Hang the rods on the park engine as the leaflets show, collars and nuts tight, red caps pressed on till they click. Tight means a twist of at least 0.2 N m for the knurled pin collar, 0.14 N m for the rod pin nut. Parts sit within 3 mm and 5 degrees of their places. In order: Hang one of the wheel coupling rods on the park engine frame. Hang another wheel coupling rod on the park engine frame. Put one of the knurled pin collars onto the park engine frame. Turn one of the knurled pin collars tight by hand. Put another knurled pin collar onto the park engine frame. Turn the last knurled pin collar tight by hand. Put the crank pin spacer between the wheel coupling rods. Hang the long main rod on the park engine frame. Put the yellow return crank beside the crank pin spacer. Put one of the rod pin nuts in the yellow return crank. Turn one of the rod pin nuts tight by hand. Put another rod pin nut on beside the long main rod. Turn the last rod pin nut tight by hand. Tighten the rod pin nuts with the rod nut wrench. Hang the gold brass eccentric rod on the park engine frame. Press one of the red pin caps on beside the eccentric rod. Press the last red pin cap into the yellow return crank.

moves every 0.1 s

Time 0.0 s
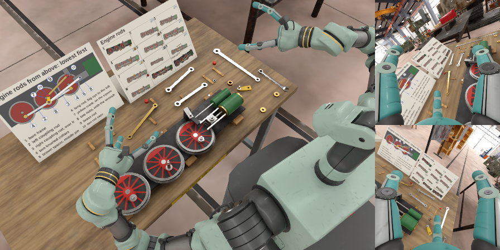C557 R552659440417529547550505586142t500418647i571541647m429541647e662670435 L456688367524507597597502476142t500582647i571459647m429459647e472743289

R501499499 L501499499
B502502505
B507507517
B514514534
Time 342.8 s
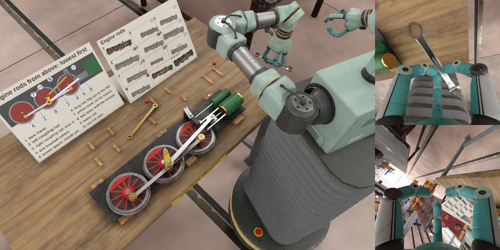C557 R649715521436557551447516416034t500475633i522513633m479512633e753676461 L587729472497600497551505586008t500519633i507496633m493496633e526666446

B473527566
B471529569
B472528568
B474525563
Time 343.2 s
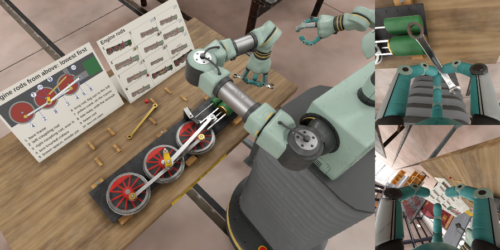C557 R615714505427558537465516408034t500475633i522513633m479512633e730676468 L564729444498600496533504594008t500519633i507496633m493496633e511666409

B478521554
B484516541
B491510525
hold
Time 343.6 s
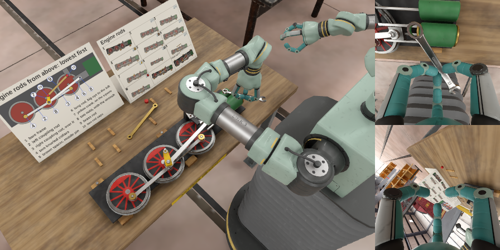C557 R599714494424558530475516405034t500475633i522513633m479512633e715676470 L555729429499600497523504597008t500519633i507496633m493496633e505666384

hold
hold
hold
hold
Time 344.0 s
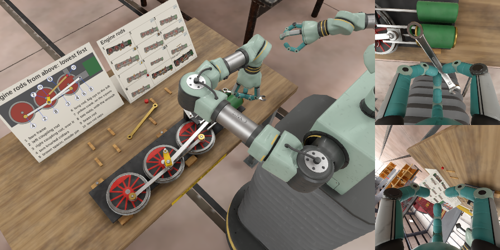C557 R600715496424558529475516404034t500475633i522513633m479512633e715676470 L555729430498600496523504597008t500519633i507496633m493496633e505666384

hold
hold
hold
hold
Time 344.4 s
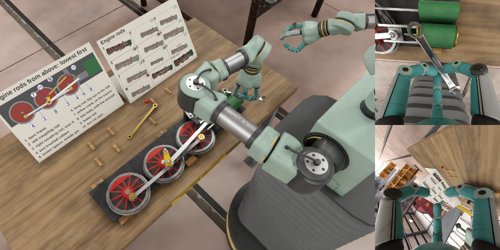C557 R600714495424557530475516404034t500475633i522513633m479512633e715676470 L555729430498600496523504597008t500519633i507496633m493496633e505666384

hold
hold
hold
L497499494500494500500
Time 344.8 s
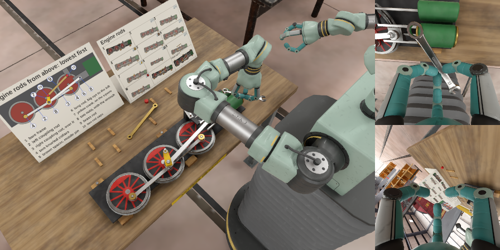C557 R600714495424558529475516404034t500475633i522513633m479512633e715676470 L555729430498600496523504597008t500519633i507496633m493496633e505666384

L494499491501488500500
L489500485501478501500
L485500480501471501500
L482500476501465501500
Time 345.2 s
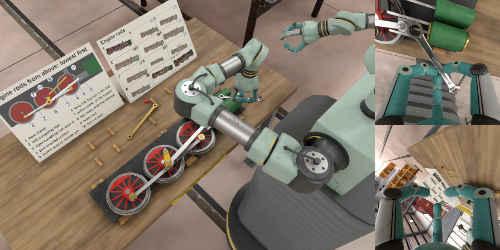C557 R600714495424558529475516404034t500475633i522513633m479512633e715676470 L551729425498600497498503600008t500519633i507496633m493496633e502668380

L481500474501462501500
L480500473501461501500
L480501473501461502500
L480501473501461502500
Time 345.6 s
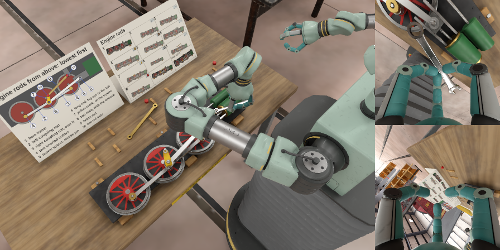C557 R600714495424557529475516404034t500475633i522513633m479512633e715676470 L545730417498600497456502590008t500519633i507496633m493496633e496671371

L480501473501461501500
L480501473501460501500
L481502473501460501500
L480502474501460501500
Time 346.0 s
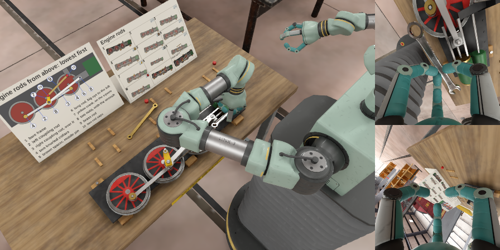C557 R600714495424558529475516404034t500475633i522513633m479512633e715676470 L538730409498600498421500561008t500519633i507496633m493496633e491675361

L481502474501461501500
L480502474501461501500
L480502473501461501500
L480502473501460501500
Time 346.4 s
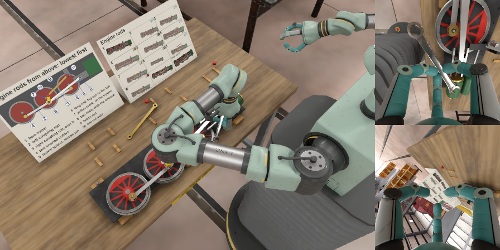C557 R600714495424558529475516404034t500475633i522513633m479512633e715676470 L532731401498600498402499521008t500519633i507496633m493496633e488679350

L480502473501460501500
L480502473501461501500
L481503473501461500500
L480503473501461500500
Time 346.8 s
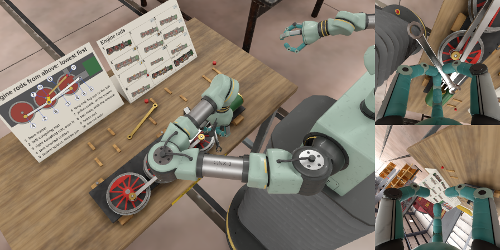C557 R600714495424558529475516404034t500475633i522513633m479512633e715676470 L526732393498600499402498482008t500519633i507496633m493496633e486683338

L480504473501460500500
L480504473501460501500
L480504474501461501500
L481505474501461500500
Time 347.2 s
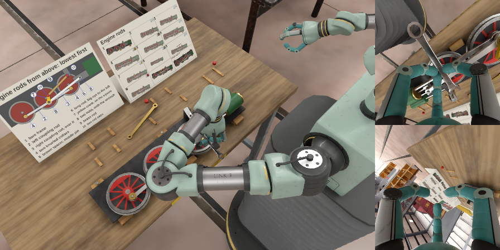C557 R600714495424558529475516404034t500475633i522513633m479512633e715676470 L519734384498600499423498437008t500519633i507496633m493496633e486687325

L481505474501461500500
L481506473501461500500
L480507473501461500500
L481509474501462500500
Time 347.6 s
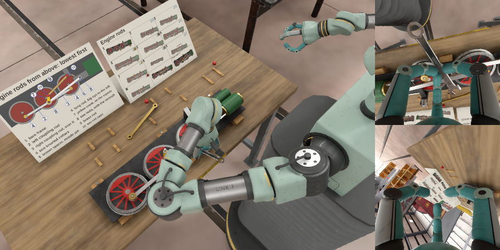C557 R600714495424558529475516404034t500475633i522513633m479512633e715676470 L513736377499600500453499412008t500519633i507496633m493496633e487690313

L482511476501464500500
L486513481500471500500
L490513486500479500500
L494509492500488500500
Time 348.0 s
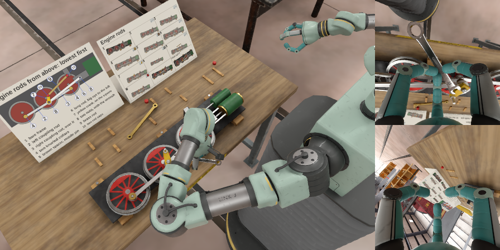C557 R600714495424558530475516404034t500475633i522513633m479512633e715676470 L508741370499600500486500401008t500519633i507496633m493496633e490692303

hold
hold
hold
L501499499
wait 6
L501499500
hold
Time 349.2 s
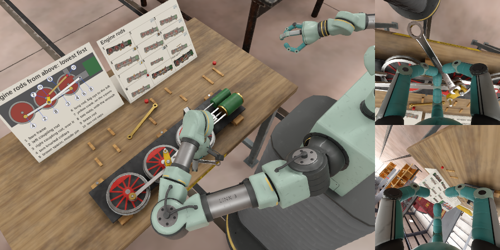C557 R600714495424558530475516404034t500475633i522513633m479512633e715676470 L507742369499600500491500400008t500519633i507496633m493496633e490693302

hold
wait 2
L499499499498499501500
L498500499495499501500
L496501499492499502500
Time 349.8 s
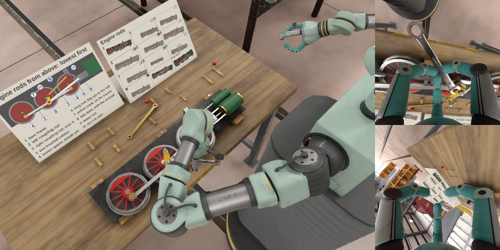C557 R600714495424558530475516404034t500475633i522513633m479512633e715676470 L507742369499600497492497400008t500519633i507496633m493496633e490693303

L496501498491499502500
L495502498491499502500
L496501498492499502500
L495501498494499501500
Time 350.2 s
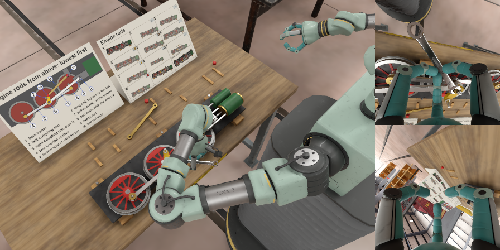C557 R600714495424558530475516404034t500475633i522513633m479512633e715676470 L505743369496599487493487401008t500519633i507496633m493496633e488692308

L495500498
L494499498
L494499498
L493499498
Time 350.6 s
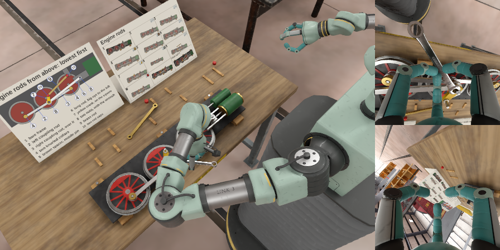C557 R600714495424557530475516404034t500475633i522513633m479512633e715676470 L504743368497599485493485401007t500519633i507496632m494496632e488691309

L500499499500500500500
Lt500495497i494503497m504504497
hold
hold
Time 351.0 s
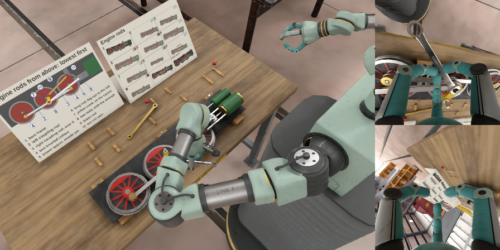C557 R599714495424558529475516404034t500475633i522513633m479512633e715676470 L503744368497599485493485401007t500519633i506496633m494496632e488691309

hold
hold
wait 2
L500499500501500501500
L501499500
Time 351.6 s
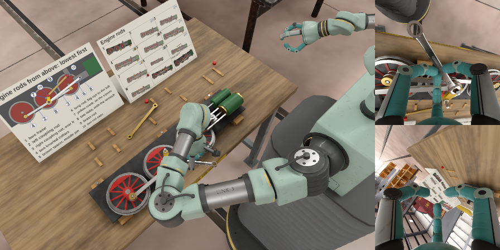C557 R600714495424558530475516404034t500475633i522513633m479512633e715676470 L504744368497599485493485401007t500519633i506496633m494496632e488691309

L503499500
L505498500500500500500
L506498500
hold
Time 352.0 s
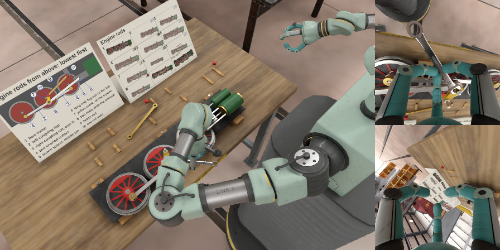C557 R600714495424558530475516404034t500475633i522513633m479512633e715676470 L504744369496599486493485401007t500519633i506496633m494496632e488691310

L503499499
hold
hold
hold
L504496501499500499500
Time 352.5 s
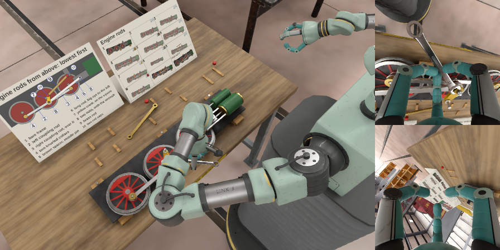C557 R600714495424558530475516404034t500475633i522513633m479512633e715676470 L505744369496599485493485401007t500519633i506496633m494496632e488692310

L506494502498499499500
L506494502
hold
hold
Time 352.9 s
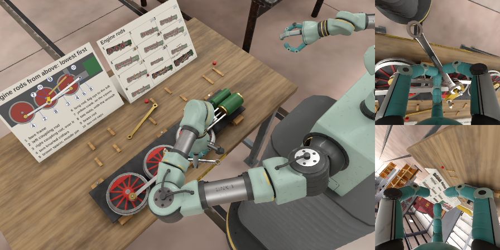C557 R600714495424558530475516404034t500475633i522513633m479512633e715676470 L507742369497599484494483402007t500519633i506496633m494496632e488691312

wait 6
L500499499
L498500498
L496500498
L495501498
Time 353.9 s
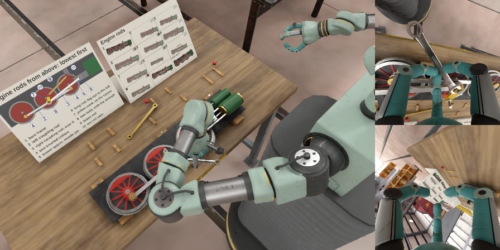C557 R600714495424558530475516404034t500475633i522513633m479512633e715676470 L507742369497599484494483402007t500519633i506496633m494496632e488691312

L495501498
L495501498
L494500498501501500500
L494500498
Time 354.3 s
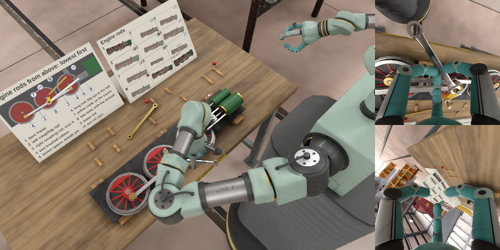C557 R600714495424558530475516404034t500475633i522513633m479512633e715676470 L505743369497599483494483402007t500519633i506496633m494496632e488691311

L494499498
L494499498
L494499498500500500500
L494499498
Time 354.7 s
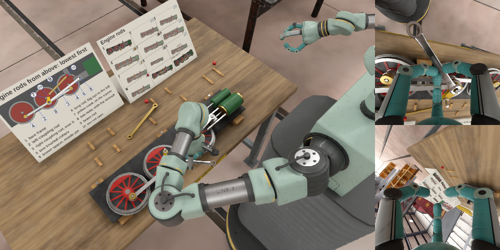C557 R600714495424558530475516404034t500475633i522513633m479512633e715676470 L502743369497599484493484402007t500519634i506496633m494496633e488691310

L494499497
L494498498
L495498498
hold
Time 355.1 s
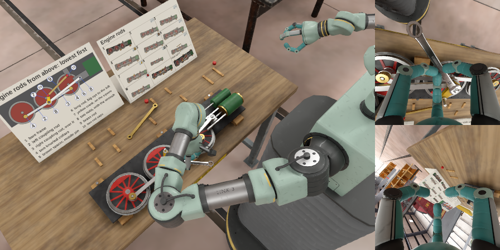C557 R600714495424558530475516404034t500475633i522513633m479512633e715676470 L500743368498599484493484402007t500519634i506496633m494496633e488690309

hold
hold
L499499498500502500500
L500499496500505500500
L500499493500509500500
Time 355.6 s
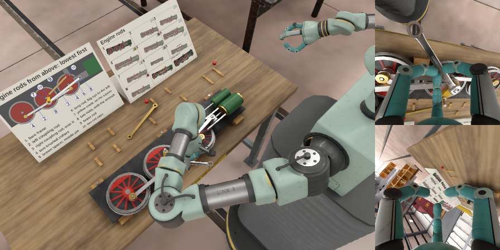C557 R600714495424558530475516404034t500475633i522513633m479512633e715676470 L500743368497599484492484402007t500519634i506496633m494496633e488690308

L500499492500511500500
L499499491500512500500
L499499491500512500500
L499499490500513500500
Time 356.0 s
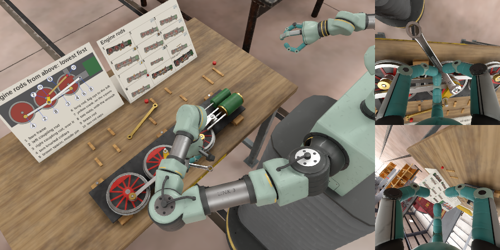C557 R600714495424557530475516404034t500475633i522513633m479512633e715676470 L500743366495599484479484404007t500519633i506496633m494496633e488689306

L498499491500513500500
L498499490500513500500
L498499491500512500500
L498499491500512500500
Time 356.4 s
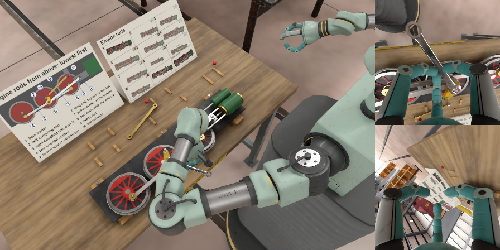C557 R600714495424557530475516404034t500475633i522513633m479512633e715676470 L500743363493599485466484407007t500519633i506496633m494496633e489688303

L497499491500513500500
L497499491500513500500
L496499491500513500500
L497499493500510500500
